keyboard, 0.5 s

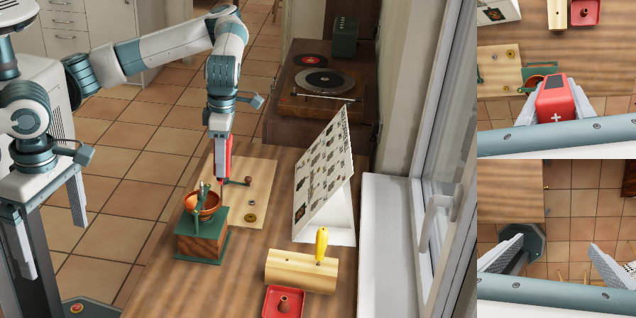R -307 620 693, 0 100 0, -36 0 -93, 128. L -35 743 1124, -1 100 0, -11 0 -99, 42. Base. Camera 1080, 0 54 84, 100 -1 0

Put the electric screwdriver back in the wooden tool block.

L> d103 f14 s29 x14
